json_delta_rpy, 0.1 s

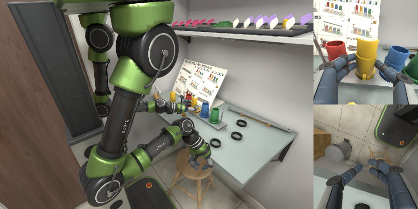R 270 -270 860, 10 -3 -99, -46 89 -7, 13, tips 0 -16 146, 12 14 147, -12 14 147. L 536 62 936, 98 4 -20, 3 -100 -2, 39, tips 0 28 145, 12 -29 147, -12 -28 146. Base. Camera -102 -568 1484, 42 74 -52, 84 -53 -8

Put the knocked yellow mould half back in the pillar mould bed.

{"left": {"position": {"x": 1.0, "y": 0.2, "z": -0.5}, "grip": 0.19}}
